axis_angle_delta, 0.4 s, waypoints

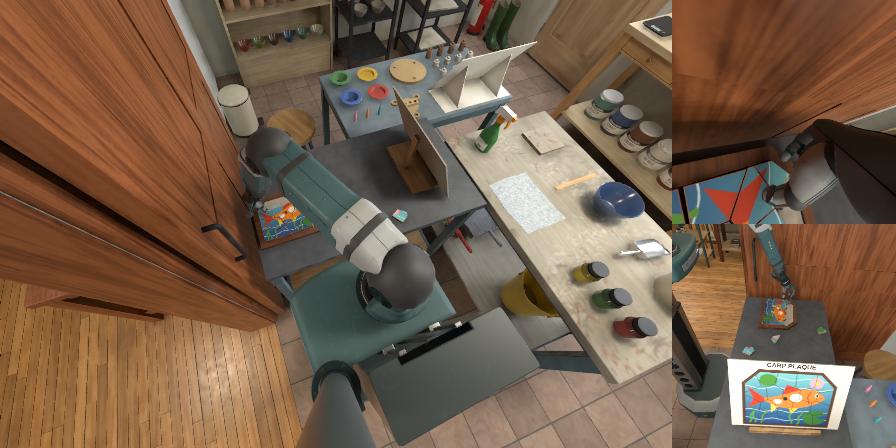R 605 226 40, -11 -19 -98, 83 53 -20, 26, tips 15 19 125, 15 76 125, 6 43 70. Base. Camera -3 149 986, 40 -17 -90, -40 -92 0

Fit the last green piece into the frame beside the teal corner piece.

position: 3.2 -3.9 4.0; rotation: 0.31 0.04 -0.95 13.2; gripper: 4.3; thumb: 0.0 -1.1 0.0; index: 0.0 1.0 0.0; middle: 0.0 0.0 0.4
base: 0.0 0.0 0.0
